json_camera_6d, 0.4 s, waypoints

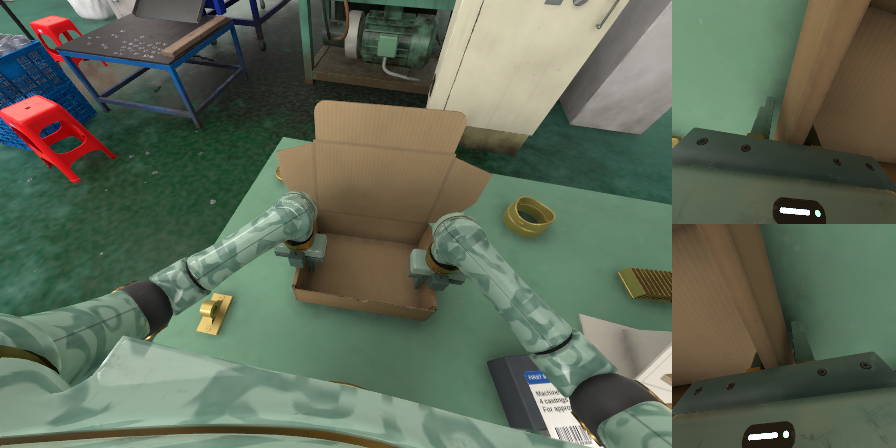R 212 146 617, -1 58 81, 99 14 -9, 21. L -77 104 647, 1 58 81, 99 13 -10, 27. Base. Head 11 54. Camera 608, 0 -58 -81
{"right": {"position": [0.212, 0.146, 0.617], "rotation": [0.168, -0.802, 0.573, 0.986, 0.141, -0.091], "gripper": 0.021}, "left": {"position": [-0.077, 0.104, 0.647], "rotation": [0.159, -0.804, 0.573, 0.987, 0.126, -0.097], "gripper": 0.027}, "base": [0.000, 0.000, 0.000], "head": [0.199, 0.951]}

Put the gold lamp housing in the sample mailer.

{"right": {"position": [0.210, 0.139, 0.609], "rotation": [0.167, -0.802, 0.574, 0.986, 0.140, -0.091], "gripper": 0.028}, "left": {"position": [-0.074, 0.098, 0.640], "rotation": [0.159, -0.808, 0.568, 0.987, 0.124, -0.101], "gripper": 0.028}, "base": [0.000, 0.000, 0.000], "head": [0.199, 0.950]}
